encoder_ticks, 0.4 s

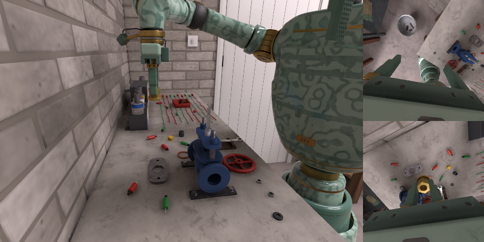R joints 126 33 -115 80 -99 101 -142, 577 -226 229, 1 0 -100, -47 -88 0, 27. L joints 133 39 -99 86 162 -131 95, 513 231 356, 0 0 -100, 0 -100 0, 110. Torso joints 269. Base. Camera 771 288 334, -45 -82 -35, -88 48 0
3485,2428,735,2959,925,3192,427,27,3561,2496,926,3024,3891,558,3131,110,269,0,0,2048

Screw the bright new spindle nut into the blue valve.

3535,2350,781,3028,963,3226,217,16,3560,2496,926,3024,3890,558,3131,110,269,0,0,2048
